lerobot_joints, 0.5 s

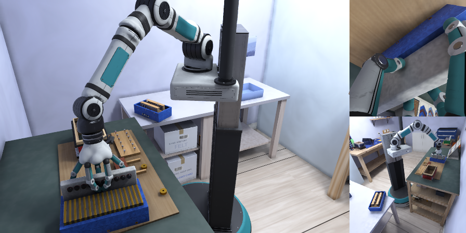R joints -61 54 79 16 40 -66, 344 603 945, -9 20 -98, -42 88 22, 20, tips 0 -21 146, 89 -29 145, 9 14 146, -8 14 147, -89 -29 145. Torso joints 800. Base. Camera 36 1231 1510, 10 -89 -44, -99 -10 -1
{"j1.pos": -60.9, "j2.pos": 54.3, "j3.pos": 79.1, "j4.pos": 16.0, "j5.pos": 40.0, "j6.pos": -66.4, "grip.pos": 13, "thumb_x.pos": 0.0, "thumb_y.pos": -20.9, "thumb_z.pos": 146.3, "index_x.pos": 88.9, "index_y.pos": -29.2, "index_z.pos": 144.8, "middle_x.pos": 8.9, "middle_y.pos": 14.3, "middle_z.pos": 146.0, "ring_x.pos": -7.6, "ring_y.pos": 14.1, "ring_z.pos": 146.7, "little_x.pos": -89.3, "little_y.pos": -29.1, "little_z.pos": 144.9, "t1.pos": 800.5, "forward.pos": 0.0, "left.pos": 0.0, "turn_left.pos": 0.0}

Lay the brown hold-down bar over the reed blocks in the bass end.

{"j1.pos": -60.8, "j2.pos": 54.2, "j3.pos": 79.4, "j4.pos": 16.6, "j5.pos": 39.8, "j6.pos": -67.1, "grip.pos": 20, "thumb_x.pos": 0.0, "thumb_y.pos": -27.3, "thumb_z.pos": 145.7, "index_x.pos": 92.9, "index_y.pos": -30.2, "index_z.pos": 142.8, "middle_x.pos": 14.5, "middle_y.pos": 20.8, "middle_z.pos": 145.4, "ring_x.pos": -13.5, "ring_y.pos": 20.5, "ring_z.pos": 146.2, "little_x.pos": -93.3, "little_y.pos": -30.1, "little_z.pos": 142.9, "t1.pos": 800.4, "forward.pos": 0.0, "left.pos": 0.0, "turn_left.pos": 0.0}
